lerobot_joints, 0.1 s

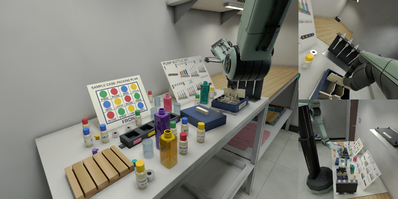R joints 29 18 83 -35 -75 49, 557 -387 119, -5 -13 -99, 22 -97 12, 0, tips 20 47 149, 23 63 150, 8 54 76, -13 51 67. Torso joints 786. Base. Camera -136 324 378, 91 -26 -33, -30 -95 -7
{"j1.pos": 28.7, "j2.pos": 17.9, "j3.pos": 83.1, "j4.pos": -35.3, "j5.pos": -74.5, "j6.pos": 48.7, "grip.pos": 0, "thumb_x.pos": 20.5, "thumb_y.pos": 46.5, "thumb_z.pos": 148.6, "index_x.pos": 23.1, "index_y.pos": 63.5, "index_z.pos": 150.2, "middle_x.pos": 8.3, "middle_y.pos": 53.6, "middle_z.pos": 75.7, "ring_x.pos": -13.5, "ring_y.pos": 51.4, "ring_z.pos": 66.9, "t1.pos": 785.8, "forward.pos": 0.0, "left.pos": 0.0, "turn_left.pos": 0.0}

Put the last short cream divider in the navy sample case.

{"j1.pos": 28.7, "j2.pos": 18.1, "j3.pos": 82.5, "j4.pos": -35.4, "j5.pos": -74.1, "j6.pos": 48.9, "grip.pos": 1, "thumb_x.pos": 22.7, "thumb_y.pos": 55.4, "thumb_z.pos": 146.0, "index_x.pos": 23.9, "index_y.pos": 54.5, "index_z.pos": 147.0, "middle_x.pos": 8.3, "middle_y.pos": 53.6, "middle_z.pos": 75.6, "ring_x.pos": -13.4, "ring_y.pos": 50.6, "ring_z.pos": 67.5, "t1.pos": 785.8, "forward.pos": 0.0, "left.pos": 0.0, "turn_left.pos": 0.0}
